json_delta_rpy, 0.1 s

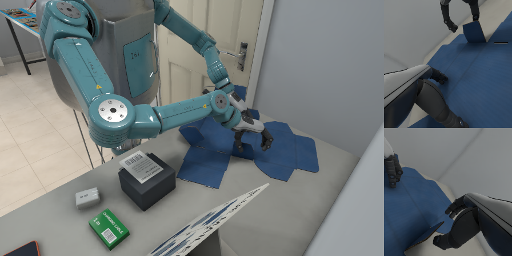R 576 -126 68, 20 7 -98, 92 32 21, 57, tips 16 11 125, 21 83 125, 4 83 125. L 499 66 15, 4 -1 -100, -96 28 -4, 96, tips 15 13 122, 21 -106 124, 4 -107 126. Base. Camera 550 -751 555, -23 78 -58, 95 30 3

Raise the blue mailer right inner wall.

{"right": {"position": {"x": -1.3, "y": -3.1, "z": 0.1}}, "left": {"grip": 0.94}}
